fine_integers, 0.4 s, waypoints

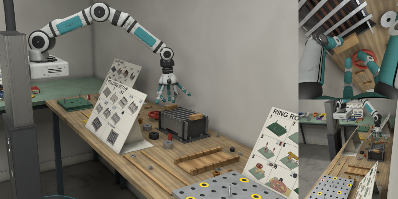R 629 -390 159, 4 -10 -99, -7 99 -10, 41, tips 0 -29 146, 112 -37 129, 16 23 146, -17 23 146, -112 -37 130. Base. Camera -387 -1833 654, 50 82 -27, 85 -52 1
62911,-38993,15902,-1178,31018,-1584,4086,0,-2873,14646,11244,-3675,12949,1643,2307,14643,-1662,2283,14642,-11225,-3660,12973,0,0,0

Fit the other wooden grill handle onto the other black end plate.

61251,-38012,23007,-1198,31261,-822,5505,0,-3573,14646,11247,-3686,12979,2043,2907,14643,-2062,2883,14642,-11287,-3678,12914,0,-7,1
